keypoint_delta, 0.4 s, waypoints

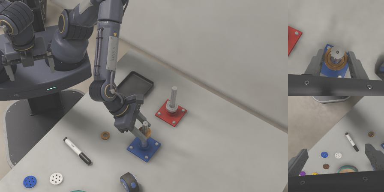R -310 1007 815, 0 100 0, 96 0 27, 110. L 38 1225 747, 60 79 -15, -25 0 -97, 44. Camera 2159, 2 81 59, 100 -3 0

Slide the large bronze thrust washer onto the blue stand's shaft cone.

R500500500500499500500499500 L500546500502500511497500489
